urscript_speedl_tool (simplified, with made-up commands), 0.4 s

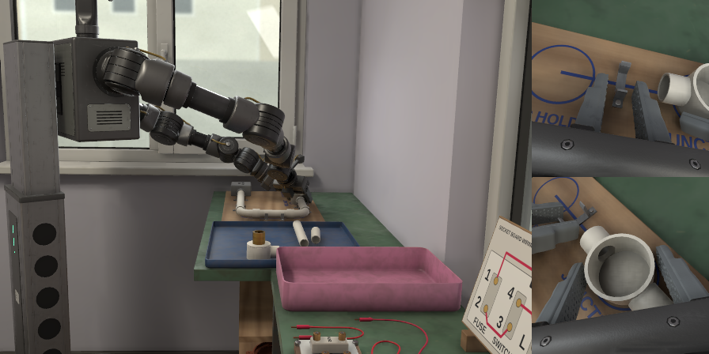R 124 405 1952, 35 64 68, 88 1 -47, 70. L 104 407 2043, 82 58 3, 5 0 -100, 26. Base. Camera 437, 0 17 99, 100 -2 0

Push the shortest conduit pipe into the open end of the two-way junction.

right: speedl(in_tool([0.070, 0.027, -0.121, 0.04, -0.02, -0.05]), a=5)
right: rq_move(93)
left: speedl(in_tool([0.015, 0.002, -0.013, 0.00, 0.00, 0.00]), a=5)
left: rq_move(195)
set_base([0.000, 0.000, -0.002])
